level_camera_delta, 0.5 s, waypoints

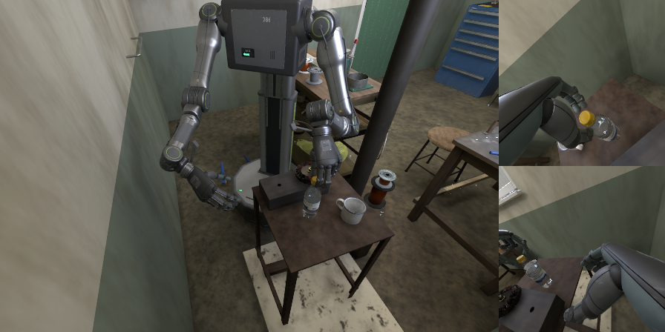R -104 647 593, 73 62 28, 31 6 -95, 100, tips 18 -3 148, 25 115 150, 5 115 149, -15 116 145, -32 113 127. L 221 627 614, 0 100 0, -14 0 99, 43, tips 18 -25 148, 28 -86 150, 7 -86 149, -12 -48 78, -25 -47 71. Camera 1561, -4 67 74, 100 5 0

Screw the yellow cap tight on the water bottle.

R500500500500500500501t500500501m500500500r500500500l499502499 L498501500500500500493t500496500i500506499m500505500r500500499l500500500
